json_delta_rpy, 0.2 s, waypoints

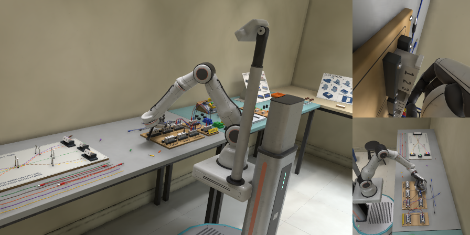R 600 -61 56, -18 -92 -36, 98 -19 0, 0, tips 23 56 155, 26 76 157, 10 64 89, -15 61 80, -31 59 72. Base. Camera -763 1511 785, 61 -73 -31, -74 -66 12

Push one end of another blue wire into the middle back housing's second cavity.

{"arm": {"position": {"x": 0.4, "y": 0.8, "z": 1.7}, "rotation": {"roll": 0.2, "pitch": 0.0, "yaw": 0.0}, "thumb": {"thumb_x": 0.1, "thumb_y": -1.0, "thumb_z": 0.0}, "index": {"index_x": 0.6, "index_y": 0.5, "index_z": 0.0}, "middle": {"middle_x": 0.0, "middle_y": 0.0, "middle_z": 0.1}, "ring": {"ring_x": 1.0, "ring_y": 0.0, "ring_z": 0.0}, "little": {"little_x": -1.0, "little_y": 0.0, "little_z": 0.0}}, "base": {"forward": 0.0, "left": 0.1, "turn_left": 0.0}}
